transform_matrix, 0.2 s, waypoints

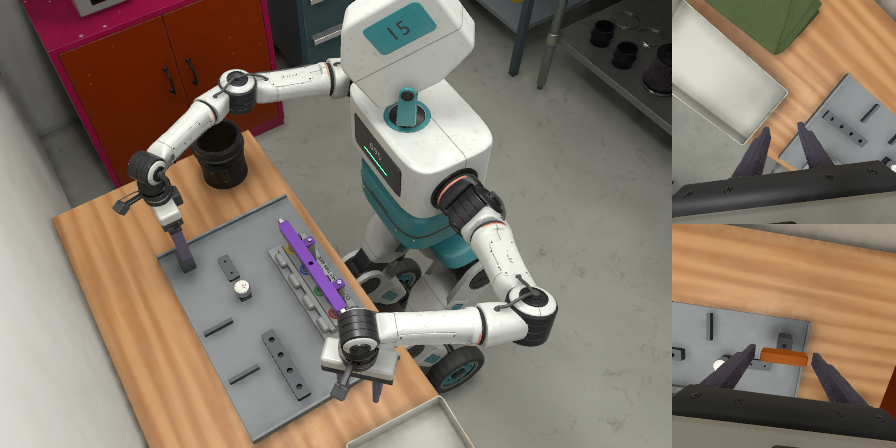R 614 -150 137, 0 0 -100, 4 -100 0, 104. L 428 426 208, 0 0 -100, 74 -67 0, 50. Base. Camera 652 873 1464, -24 -53 -81, -88 47 -5
right matrix: 0.999 0.042 0.000 0.614 0.042 -0.999 0.000 -0.150 0.000 0.000 -1.000 0.137; gripper: 0.104
left matrix: 0.672 0.741 -0.002 0.428 0.741 -0.672 0.000 0.426 -0.002 -0.002 -1.000 0.208; gripper: 0.050
base: 0.000 0.000 0.000

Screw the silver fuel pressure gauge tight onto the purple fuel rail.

right matrix: 0.999 0.041 0.000 0.614 0.041 -0.999 0.000 -0.150 0.000 0.000 -1.000 0.137
